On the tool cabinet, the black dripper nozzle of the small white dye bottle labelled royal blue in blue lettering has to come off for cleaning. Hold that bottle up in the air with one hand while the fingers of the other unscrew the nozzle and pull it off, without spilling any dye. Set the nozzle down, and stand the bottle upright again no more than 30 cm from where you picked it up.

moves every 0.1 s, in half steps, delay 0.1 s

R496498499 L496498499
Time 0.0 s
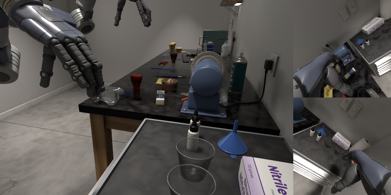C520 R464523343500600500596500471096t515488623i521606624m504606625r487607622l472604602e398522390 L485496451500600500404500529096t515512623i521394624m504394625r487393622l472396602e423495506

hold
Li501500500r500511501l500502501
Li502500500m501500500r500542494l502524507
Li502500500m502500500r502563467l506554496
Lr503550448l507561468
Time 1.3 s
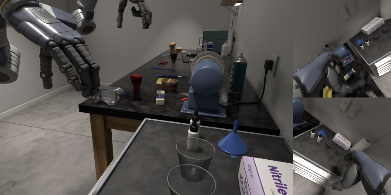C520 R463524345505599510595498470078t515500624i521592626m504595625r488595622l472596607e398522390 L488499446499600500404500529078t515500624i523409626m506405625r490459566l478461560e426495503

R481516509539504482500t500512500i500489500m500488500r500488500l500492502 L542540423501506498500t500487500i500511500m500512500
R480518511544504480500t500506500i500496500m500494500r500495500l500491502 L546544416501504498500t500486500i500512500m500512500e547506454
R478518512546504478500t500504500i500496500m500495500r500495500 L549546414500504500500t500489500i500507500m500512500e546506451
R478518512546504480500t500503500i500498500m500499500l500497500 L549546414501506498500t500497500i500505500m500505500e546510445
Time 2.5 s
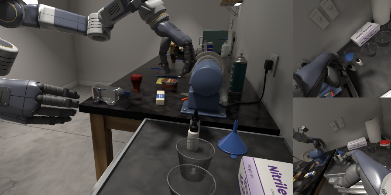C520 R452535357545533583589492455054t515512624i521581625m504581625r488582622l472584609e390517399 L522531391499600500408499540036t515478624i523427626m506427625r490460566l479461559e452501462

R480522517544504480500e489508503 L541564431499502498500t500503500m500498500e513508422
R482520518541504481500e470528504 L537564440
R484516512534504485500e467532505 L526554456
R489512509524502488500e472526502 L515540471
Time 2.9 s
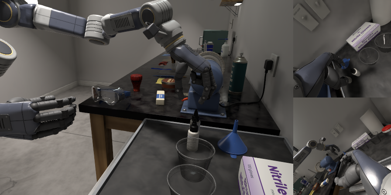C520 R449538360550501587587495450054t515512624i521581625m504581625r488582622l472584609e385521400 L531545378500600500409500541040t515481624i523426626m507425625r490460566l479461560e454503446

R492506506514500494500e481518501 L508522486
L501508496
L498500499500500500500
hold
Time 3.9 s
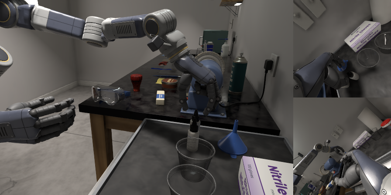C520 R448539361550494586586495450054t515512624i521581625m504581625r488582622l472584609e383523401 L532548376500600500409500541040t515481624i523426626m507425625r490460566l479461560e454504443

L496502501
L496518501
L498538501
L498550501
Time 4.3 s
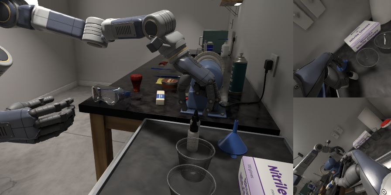C520 R448539361550494586586495450054t515512624i521581625m504581625r488582622l472584609e383523401 L532551376500600500409500541040t515481624i523426626m507425625r490460566l479461560e453506443

L498550501
L496540501
L496528501
L496514501
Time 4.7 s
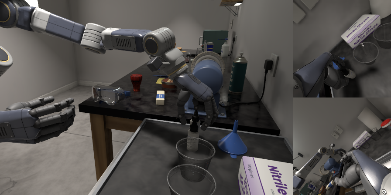C520 R448539361550494586586495450054t515512624i521581625m504581625r488582622l472584609e383523401 L532561376500600500409500541040t515481624i523426626m507425625r490460566l479461560e452511443

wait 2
L498498499
hold
Lt500494500i500506499m500505500
hold
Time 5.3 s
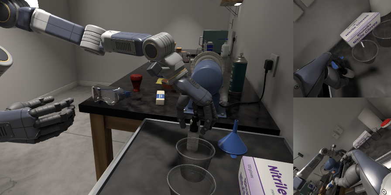C520 R448539361550494586586495450054t515512624i521581625m504581625r488582622l472584609e383523401 L532563376500600500409500541040t515481624i523426626m507425625r490460566l479461560e452511443

L498496499i500506500m500505500
Lt500496500i500504500m500505500
Lt500496500i500504500m500505500
Lt500496500i500505500m500505500
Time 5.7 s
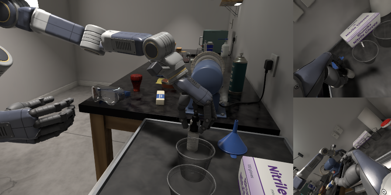C520 R448539361550494586586495450054t515512624i521581625m504581625r488582622l472584609e383523401 L532563376500600500409500541026t515474624i523434625m507433625r490460566l479461560e452511442

Lt500496500i500504500m500505500
L496498499t500496500i500505500m500505500
Lt500501500i501500500m500505500
Lt500496499i500502499m500501499
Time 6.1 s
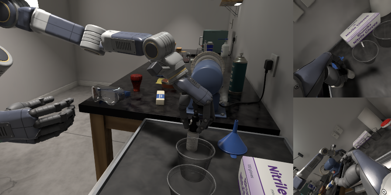C520 R448539361550494586586495450054t515512624i521581625m504581625r488582622l472584609e383523401 L532563376500600500409500541019t515471625i523437626m507437626r490460566l479461560e452511442

Lt501488497i499504499m500503498r500500498l500500498
Lt501485496i499506498m499504498r500500497l501500497
Lt501490497i499505498m499504498
Lt501490497i499506498m500505498r500500497l501499497
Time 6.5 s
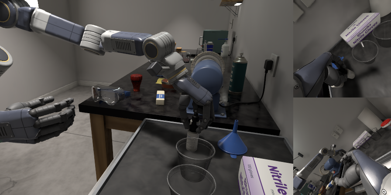C520 R448539361550494586586495450054t515512624i521581625m504581625r488582622l472584609e383523401 L532563376500600500409500541016t515469624i524438625m506438625r490460564l479461558e452511442

Lt501490497m500506498r500500497
Lt501489497l500500498
L498492499r500500497l500500498
R498500501e491506502 L496474499t501488497l500500498
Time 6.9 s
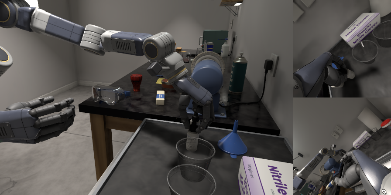C520 R448539361550494586586495450054t515512624i521581625m504581625r488582622l472584609e383523401 L532563376500600500409500541016t515469624i524438625m506438625r490460561l479460555e452511442

R499500504e485510502 L492452500500504500500i499506498r500499497l500499498
R500498506e482510503 L480426503500510500500i499507498m500506497l500499498e508470523
R500498506e484508504 L465406504500518500500t501488496e508468536
R500498506e491504502 L446402505499530498500t501487496m500506497r499499499l500499499e503476547
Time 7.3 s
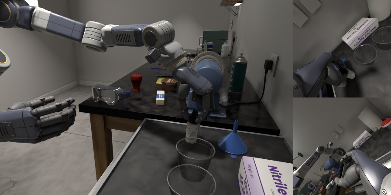C520 R449539362550494587586495450054t515512624i521581625m504581625r488582622l472584609e379525401 L529550376500600500411500545015t515469624i524438625m506439625r491459557l479459552e453505448

R502498507 L429410506498544499500t501485495i498508497m500506497r499499499l500499499e499484552
R503498509 L416428508500560500500e493496550
R503500509 L410448509500572500500r500499499e491504543
R503500509 L410470507499576502500t501486496
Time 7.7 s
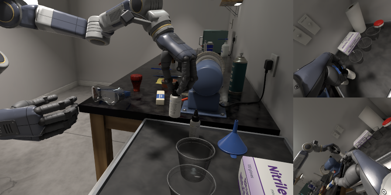C520 R450539364550494587586495450054t515512624i521581625m504581625r488582622l472584609e378525402 L516534378501600499429501570014t515468624i524439625m506439625r490458557l478458551e453504457

R503498509 L412484507499578502500
R503498509 L415492506499578502500
R503498509 L415496506499578502500
R503498509 L415496506499578502500e502500494
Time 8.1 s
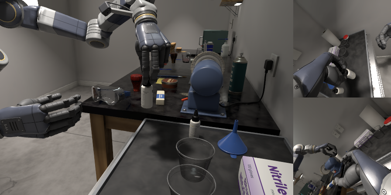C520 R451539366550494586586495450054t515512624i521581625m504581625r488582622l472584609e378523403 L497529380501600499479501598015t514468624i523439625m506439625r490457556l478458551e451507463

R504498507 L417496506501580502500
R502498507 L417496506501580502500
R500498506 L415498504499578502500
R501498504 L419498505499574502500
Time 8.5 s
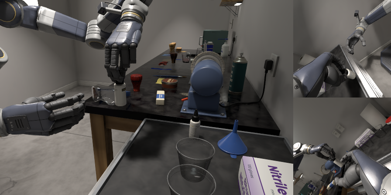C520 R452539369550494587586495450054t515512624i521581625m504581625r488582622l472584609e377521405 L477528382500600499545501589015t514468624i523439625m506439625r490457556l478458551e451508460

R501498504 L427496505501568502500e507492477
R501500504 L443498502502552501500e508480486
R499500502 L460498501500534500500e506480493
R498498501 L477498499499518502500e503488497
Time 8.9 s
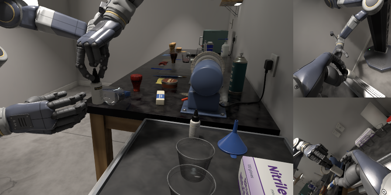C520 R453539370550494587586495450054t515512624i521581625m504581625r488582622l472584609e376521405 L463528383500600500579500561015t514468624i523439625m506439625r490457556l478458551e452505457

hold
hold
hold
hold
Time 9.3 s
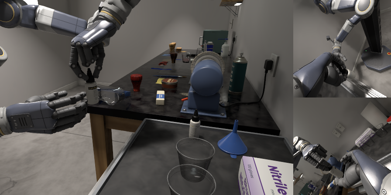C520 R453539370550494587586495450054t515512624i521581625m504581625r488582622l472584609e376521405 L462528383499600499582501557015t514468624i523439625m506439625r490457556l478458551e453504457

hold
hold
R497498497
hold
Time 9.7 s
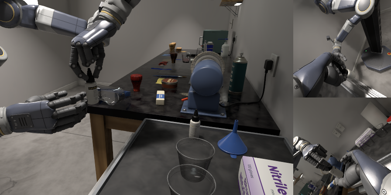C520 R453538370550494587586495450054t515512624i521581625m504581625r488582622l472584609e376521405 L462528383499600499582501557015t514468624i523439625m506439625r490457556l478458551e453504457

hold
R499498502
R508498517
R519498535501500498500
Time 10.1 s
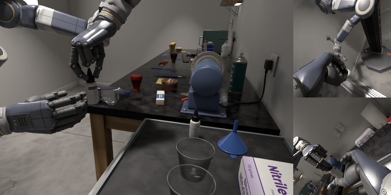C520 R453538370550494586586495450054t515512624i521581625m504581625r488582622l472584609e376521405 L462528383499600499582501557015t514468624i523439625m506439625r490457556l478458551e453505457

R527496548
R532494555501500498500
R534494560501500498500
R535494558
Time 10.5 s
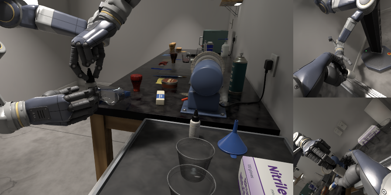C520 R460538382549493587586494450054t515512624i521581625m504581625r488582622l472584609e373514409 L462528383499600499582501557014t514468624i523439625m506439625r490457556l478458551e453505457

R532496553501500498500e499474510
R527496548e502478507
R521496535501502498500e501486504
R513496525e501490502
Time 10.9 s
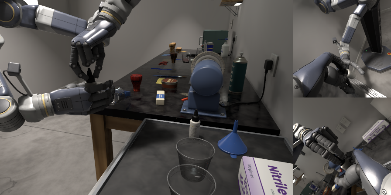C520 R468537393549492587586493450054t515512624i521581625m504581625r488582622l472584609e373510411 L462528383499600499582501557014t514468624i523439625m506439625r490457556l478458551e453505457

R505498512
R499498502
hold
hold
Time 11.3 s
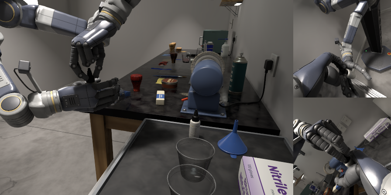C520 R469537396550492586586493450054t515512624i521581625m504581625r488582622l472584609e373509412 L462528383499600499582501557015t514468624i523439625m506439625r490457556l478458551e453504457

Ri500491501m500491501r500489500l499489501
Ri502492501m499490500r498490501l499486501
Ri502485498m500486496r499486497l499487501
Ri501485497m501486495r500486496l500487499
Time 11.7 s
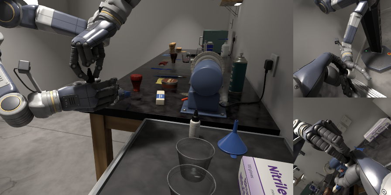C520 R469537396550492586586493449047t515512624i522575626m504574626r487574622l471574610e373509412 L462528383499600499582501557015t514468624i523439625m506439625r490457556l478458551e452504457

Ri500486496m501487494r501487496l502487498
Ri499486495m501487494r501487495l503488498
Ri498487494m500488493r501488494l504489497
Ri498487494m500489493r502488493l504489496
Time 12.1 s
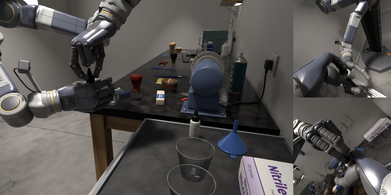C520 R469537396550492586586493449027t515512624i522554621m505555618r487555616l473557608e373509412 L462528383499600499582501557015t514468624i523439625m506439625r490457556l478458551e452504457

Ri498488493m500489492r502489493l504490495
Ri499489492m500490491r502490492l504490495
Ri499489492m500491491r501490492l504491494
Ri500492493m500491491r501491491l504491493
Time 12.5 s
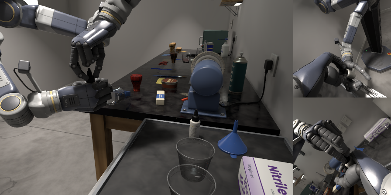C520 R469537396550492586586493449013t515512624i520538611m505541607r489541606l478543602e373509412 L462528383499600499582501557015t514468624i523439625m506439625r490457556l478458551e452504457

Ri500497496m501494492r501493492l501499498
Ri500498496m501493490r501492490l504494493
Ri499498496m500493490r501493490l504492492
Ri499498495m500494489r501493490l504493492
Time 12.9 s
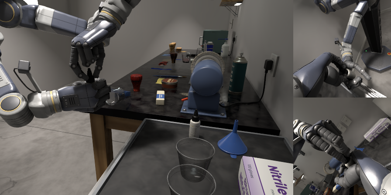C520 R469537396550492586586493449005t515513624i520533605m506532595r491531595l481535595e373509412 L462528383499600499582501557015t514468624i523439625m506439625r490457556l478458551e452504457

Ri499498495m500496491r501494489l504493491
Ri500499496m500499493r500496491l504494491
Ri500499496m500500495r500498493l504494491
Ri500499496m500501496r500500495l503496491
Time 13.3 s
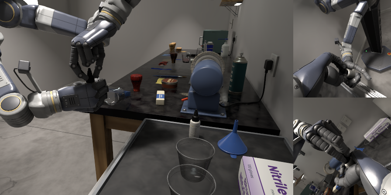C520 R469537396550492586586493450002t515512624i519530598m505527584r492523582l482526585e373509412 L462528383498600499582502557015t514468624i523439625m506438625r490457556l478458551e453504457

Ri500499496m500501496r500501496l503498494 Lt503485495
Ri500500496m500502496r499502496
Ri500500496m500502496r499502497
Ri500500496m500502496r499502496
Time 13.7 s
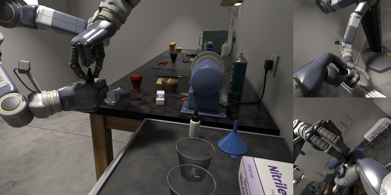C520 R469537396550492586586493450002t515512624i519529593m505529578r492525576l483523578e373509412 L462528383498600499582502557015t515468624i523439625m506438625r490457556l478458551e453504457

Ri500500496m500502496r500502496
Rt499497500i500500496m500502496r500502496
Rt501512500i500500496m500502496r499502496
Rt502524500i500500496m500503498r499502496
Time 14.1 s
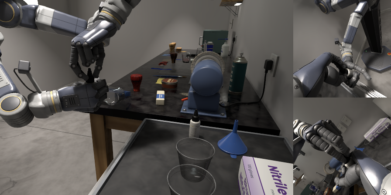C520 R469537396550492586586493450004t515512624i519530588m505532574r492527571l483523578e373509412 L462528383498600499582502557015t515468624i523439625m506438625r490457556l478458551e453504457

Rt503528497i500501496m500502496r499502496
Rt504528494i500501496m500502496r499502496
Rt505527493i500500495r499502495
Rt504523493i500499494 Lt501486496i499508498
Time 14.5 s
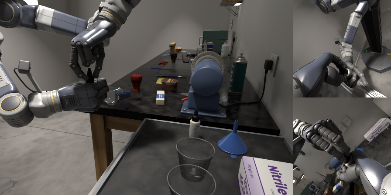C520 R469537396550492586586493449000t517536623i519534585m505533572r491529568l483523578e372509412 L462528383498600499582502557015t515468624i523439625m506438625r490457556l478458551e453504457

Ri500497492r500501495
Ri500497491l502500499
hold
hold
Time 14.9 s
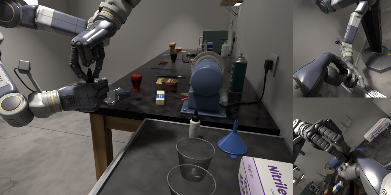C520 R469537396550492586586493449000t518544621i520537582m505535572r491529568l483523578e372509412 L462528383499600499582502557014t514468624i524439625m506438625r490457556l478458551e453504457

Lt501493498i499504499m500504499
Lt501500500i500500501m500501500e503486505
Lt500502500i500498500m500498500
Lt500503500i500497500m500497500e503484505
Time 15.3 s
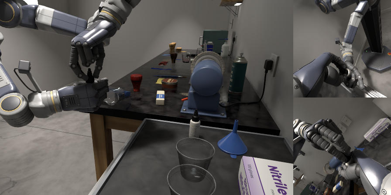C520 R469537396550492586586493449000t519546620i520538580m505535572r491529567l483523577e372509412 L462528383499600499582501557016t514469624i524438626m506438625r490457556l478458551e453503457

L496502499501504498500t500503500i500496500m500496500
L496502499501510496500t500506500i500494500m500494500r500501502l500501501
L494502498501514496500t501505500i500495500m500493500r500503503l501502505
L495502496502516494500i500496500m501495500r500502506l500501503e505482489
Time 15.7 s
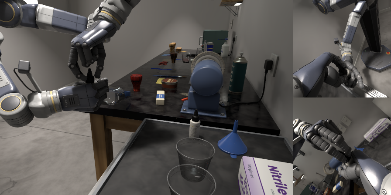C520 R469537396550492586586493449000t519546620i520538580m505535572r491529567l484523577e372509412 L462528383500600500584500554025t514473624i524434625m506433625r490458556l478458551e453501457

L495502496502516494500m500499500r500501504l501502504e507472490
L495500496501512496500m500501500r500500503l501502503
Lr500500502
Lr500500502l500500502
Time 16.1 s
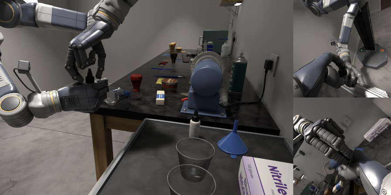C520 R469537396550492586586493449000t519546620i520538580m505535572r491529567l484523577e373509412 L461529382503600501590497544032t515476624i524430625m506429625r490460562l479461557e454497456

L498498499r500500502
Lr500500502l500500502
Lt500497500i500505500m500503500r500500502
Lt500496500m500504500l500500501
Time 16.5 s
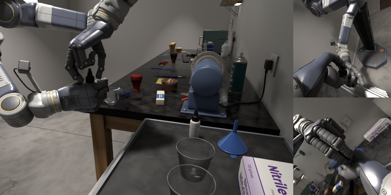C520 R469537396550492586586493449000t519546620i520538580m505535572r491529567l484523577e373509412 L462529383503600501590497544032t515476624i524430625m506430625r490460565l479461559e454497456

L499500498i500506500m500504500
Lt500497500i500506500m500504500
L499500498t500497500i500506500m500504500
Lt500497500i500506499m500504500
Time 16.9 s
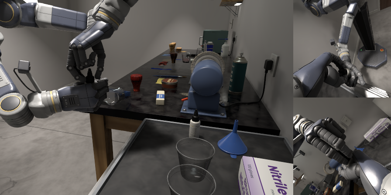C520 R469537396550492586586493449000t519546620i520538580m505535572r491529567l484523577e373509412 L462529382503600501590497544021t515472624i524438626m506435625r490460566l478461560e454497455

Lt500496500i500501499m500502500
Lt500494499i499504499m500503499
L499498498500498500500t502480493i498511496m500509496r500499498l501499498
L499498498500482500500t504469486i496518493m499515492r500500497e497498516
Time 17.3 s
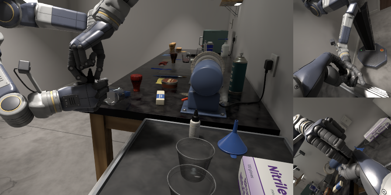C520 R469537396550492586586493450000t519546620i520538580m505535572r491529567l484523577e373509412 L462529382503600501590497544017t515470624i524439625m506436625r490460566l478461560e454497455

L496498499498464499500t503475490i497514495m499512494r500500497l501500497
L496498501498442499500i497515495m500514495r500500497l500500497
L496498499498424499500t505472489i497517494m500515494r500500497e481512565
L496498499496418499500t507468486i497517493m500517492r500500497l500500498
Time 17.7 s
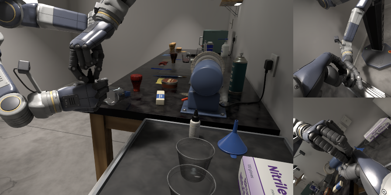C520 R469537396550492586586493450000t519546620i520538580m505535572r491529567l484523577e373509412 L462529382503600501570497572014t511468623i524442625m506437625r490460562l479461556e451499466

L496498499496416499500t511465483i496517492m499520490r500500497l501499498
L497498497498416499500t514465483i496515493l501499498e477496556
Rt496512495i500497491m500500498 L497498497498416499500t517465484r500499497l500499498
L499496498496416499500t521466484i497513494m498522489l500500498
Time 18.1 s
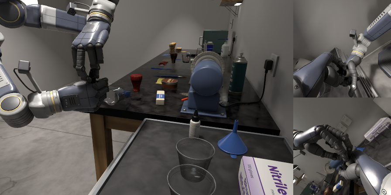C520 R469537396549492587587493450000t519546620i520538580m505535572r492529566l484523577e373510412 L461529383503600502514498599010t503466622i523446624m508436625r490460559l479460553e446499479

L499496498496418499500
Ri499498496 L499498498497432497500t523466483i497510495m495524487r499499499l500499499
Ri499498497 L499496498499450498500t524467484m493525487e502474499
Rt500509497 L501496498500472500500t526467483m493526486r499498499
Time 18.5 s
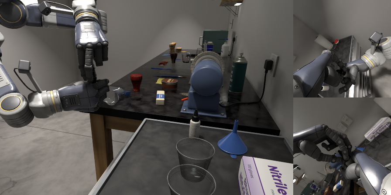C520 R469536396549492587587493451000t514550618i520538575m505535572r492529566l484523577e373509411 L461529382503600500461501592007t502464621i523449623m509435626r490459557l479459551e445494482

Lt525466483i498509496m498525487
R497500497500502500500t505508497 Lt512467483i498515494m499527486
Lt500473487i497519492m499523488
Ri499498498 Lt491483491i497517493m500511495
